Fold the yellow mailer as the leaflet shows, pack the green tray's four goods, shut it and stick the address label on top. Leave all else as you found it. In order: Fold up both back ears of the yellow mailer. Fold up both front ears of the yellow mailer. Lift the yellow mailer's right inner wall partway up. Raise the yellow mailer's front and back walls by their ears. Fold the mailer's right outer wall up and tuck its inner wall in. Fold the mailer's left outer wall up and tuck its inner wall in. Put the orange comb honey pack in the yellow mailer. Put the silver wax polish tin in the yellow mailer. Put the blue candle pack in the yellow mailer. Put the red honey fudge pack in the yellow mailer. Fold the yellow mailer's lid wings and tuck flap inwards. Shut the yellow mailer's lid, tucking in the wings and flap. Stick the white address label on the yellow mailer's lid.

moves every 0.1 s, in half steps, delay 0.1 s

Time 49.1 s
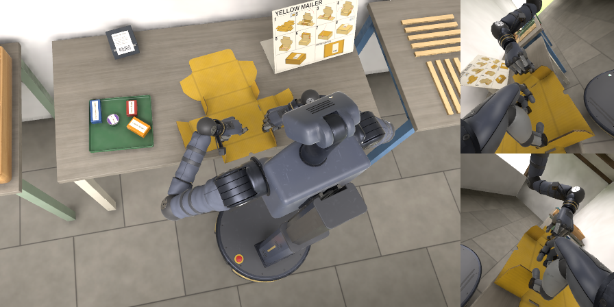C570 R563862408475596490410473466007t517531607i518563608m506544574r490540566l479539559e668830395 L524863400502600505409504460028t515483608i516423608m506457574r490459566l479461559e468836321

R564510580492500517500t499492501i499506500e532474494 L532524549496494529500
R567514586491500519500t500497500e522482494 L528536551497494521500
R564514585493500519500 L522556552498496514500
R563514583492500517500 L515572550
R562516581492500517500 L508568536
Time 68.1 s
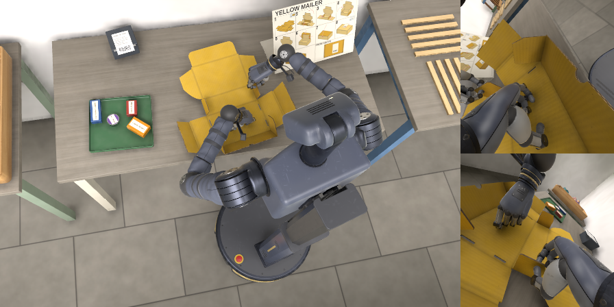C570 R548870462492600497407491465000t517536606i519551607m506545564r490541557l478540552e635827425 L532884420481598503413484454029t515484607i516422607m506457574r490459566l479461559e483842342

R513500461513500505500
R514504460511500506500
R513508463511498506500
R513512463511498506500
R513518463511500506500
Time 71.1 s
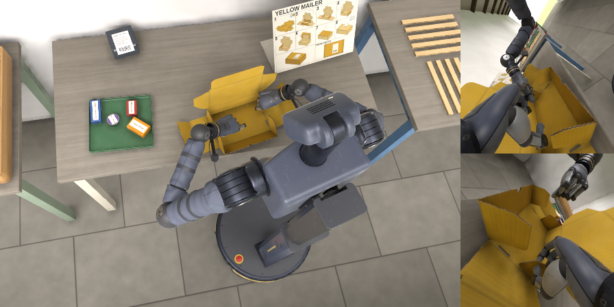C570 R556875441479593529408491462000t517537605i519551607m506545562r490543556l478542551e658831406 L520858404513591539407525473029t515484607i516422607m506457574r490459566l479461559e464832311

L471480463526512479500e491472429
L472480464522512481500
L482488480515508489500
hold
hold
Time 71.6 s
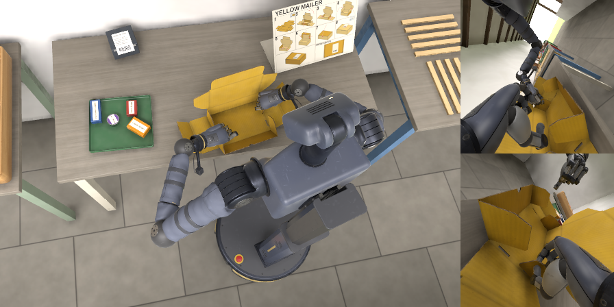C570 R556875441479593529408491462000t518537605i519551607m506545562r490543556l478542551e658832406 L514853396530579553410542488029t515484607i516422607m506457574r490459566l479461559e461825294

hold
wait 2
Lt505498501i500497502m500500501
Lt528484504i500482507m499501515r500501507l500500501
Lt547464497i503462506m497471545r499493532l500501514
Lt547446482i508447492m497419544r494453553l493479540
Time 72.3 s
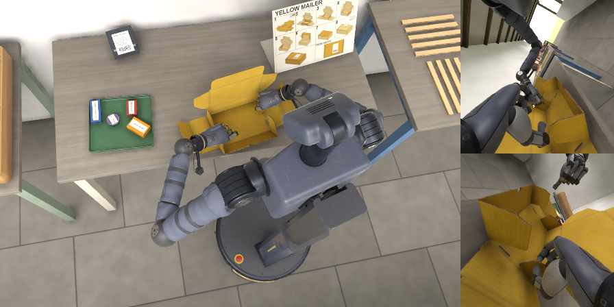C570 R556875441479593529408491462000t518537605i519551607m506545562r490543556l478542551e658832406 L514853397530580553410542488028t524480610i516416611m506458579r490460567l479461559e462825294

Lt524438469i508457484m499399513r494408533l483436537
Rt503513494i504485486 Lt495446469i508480489m501425485r494410501l481422512
Lt486466478i504493494m501468482l487441487
Lt487484490i503495495m500489491l497478487
Lt493495498m500494495r499492492l500492493
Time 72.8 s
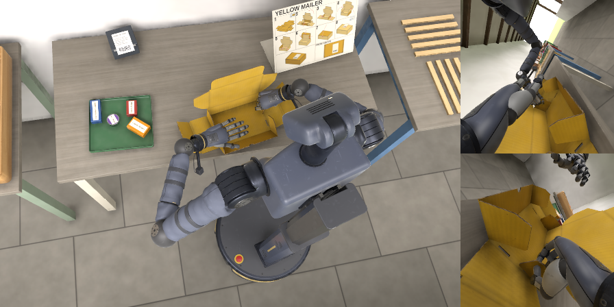C570 R556875441479593529408491462000t518537605i519551607m506545562r490543556l478542551e658832406 L514853397530580553410542488029t563402576i526361601m504354609r483364606l460386594e462825295

L500522500t495498501m500495495r500494495l500495495
L498558501497500499500r500496496
L499582503495500498500t498500502r500498498
L498584505495500498500t499500500
L496568511495498498500
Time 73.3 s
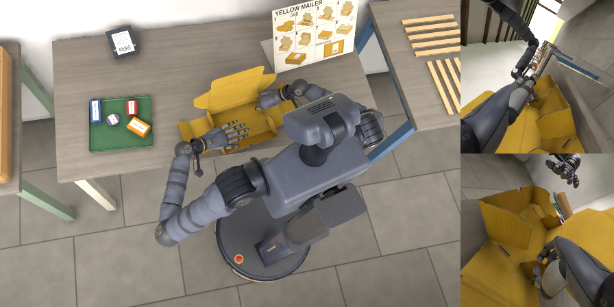C570 R556875441479593529408491462000t518537605i519551607m506545562r490543556l478542551e658832406 L514864397531580551410542487029t555396575i527357597m504347602r483356598l460377585e465829295

L493544519495498498500t500500499
L490526522488500497500t501500500
L489514523477500493500
L490510522471500489500
L492508521467500487500
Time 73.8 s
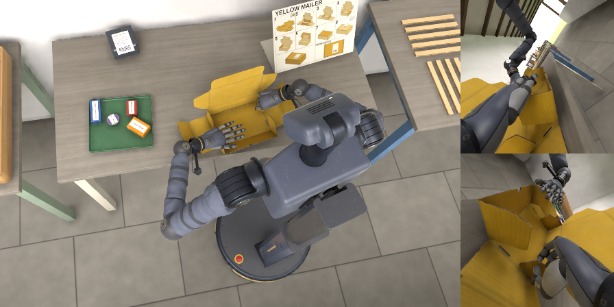C570 R556875441479593529408491462000t518537605i519551607m506545562r490543556l478542551e658832406 L512876401534584542412544482029t556396574i527357597m504347602r482355597l460377585e468834302

Rt503513495 L493508519467500487500t501500500
L493510519468500488500
L492512517468500488500t499500500
L494514516468500488500t497499500
L494516516468500488500t496499500
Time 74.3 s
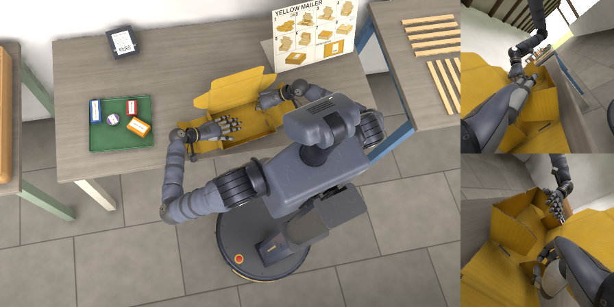C570 R556875441479593529408491462000t518537606i519551607m506545562r490543556l478542551e658832406 L511878405544588516418547468030t558397574i527357597m504347602r482355597l460377585e466835316

L495518513468500488500t498499500
L496516511475500490500
hold
Lt500501501
Lt500501501
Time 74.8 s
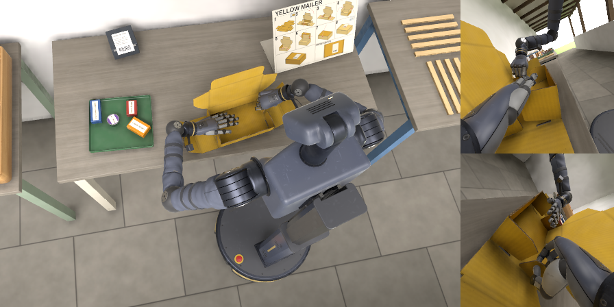C570 R556875441479593529408491462000t518536606i519551607m506545562r490543556l478542551e658832406 L510881407552585495422545457029t556396574i527357597m504347602r482355597l460377585e467836326

hold
hold
Rt503513495i504485485 L499508498t499500500
L499514498
L501520497t501501501
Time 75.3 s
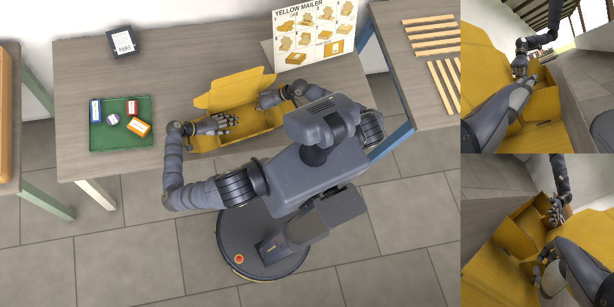C570 R556875441479593529408491462000t518536606i519551607m506545562r490543556l478542551e658832406 L510881407552585495422545457029t555396574i527357597m504347602r482355597l460377585e467836326

L501522497t502501501
L500520496
hold
Lt499500501
hold
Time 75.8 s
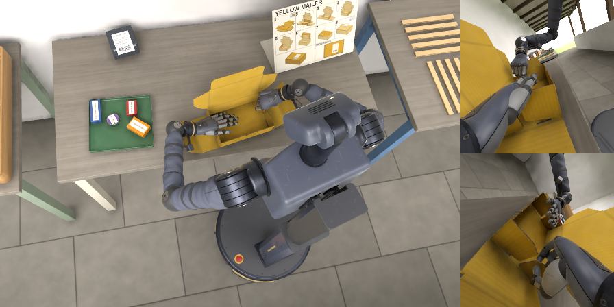C570 R556875441479593529408491462000t518536606i520551606m506545562r490543556l478542551e658832406 L510882408552586496422545458029t556396574i527357597m504347602r482355597l460377585e468836327

Lt499500502
L502522495t501501502
Rt501507498i502491493 L502524495
Rt500500499i500499500 L501526493497500499500t499500501
Rt500498500i500501500 L501528493t502501501
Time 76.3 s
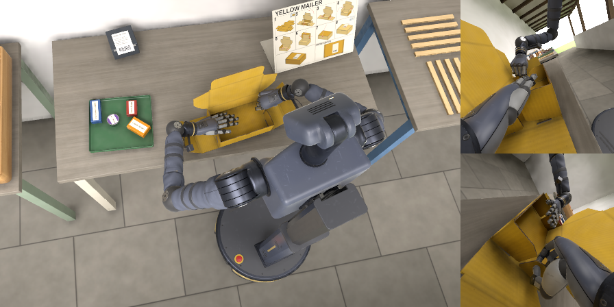C570 R556875441479593529408491462000t518536606i520551606m506545562r490543556l478542551e658832406 L510882408551586497421545458029t554395574i527357597m504347602r482355597l460377585e468836327

Rt500497500i499503500 L501528493
Rt501496502i500504500 L501528493
Rt500493500i499511500m500500502r500499502l500499501 L501530493
Rt499490499i498516500m500497504r500497504l501498505 Lt503502502
Rt499492500i498513501m500499506r500499505l500499504
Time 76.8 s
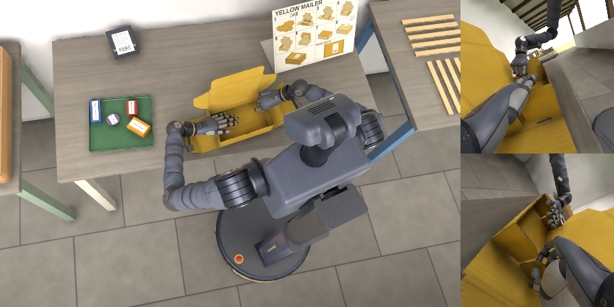C570 R556876441479593529408491462007t518530607i519559607m506545563r490542557l478541551e658832406 L510882408551586497421545458028t554395574i527357597m504347602r482355597l460377585e468836327

Rt499496500m500500511r500499503l501498504 Lt503502502
Rm500501511r500500502l501499504 Lt501502501
Ri500501500m500501510r500500502l501499504 L501532493t503502501
Rm499502511r500500502l500501503 Lt503502501l500501500
R495488504m499501509r500500502l500500502 L501530493
